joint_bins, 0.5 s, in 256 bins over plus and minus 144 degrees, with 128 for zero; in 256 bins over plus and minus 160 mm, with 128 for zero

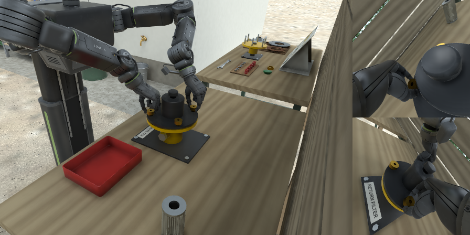R joints 114 34 -127 126 53 -43 76, 450 -53 136, -2 -2 -100, 83 56 -3, 10, tips 13 24 104, 14 57 105, 6 37 56, -8 34 51, -18 33 45. L joints 102 30 -115 102 60 -53 73, 564 61 136, -2 1 -100, -97 24 2, 10, tips 11 -24 104, 12 -57 105, 6 -36 56, -8 -33 51, -18 -33 45. Torso joints 757. Base. Camera 906 -682 572, -42 75 -51, 86 51 4

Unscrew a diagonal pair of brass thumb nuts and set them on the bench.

125 131 131 120 166 134 68 0 128 122 131 127 135 130 128 128 126 128 128 126 128 129 127 133 119 122 124 136 117 152 0 126 133 130 127 122 130 128 128 126 128 127 127 128 128 127 127 128 128 128
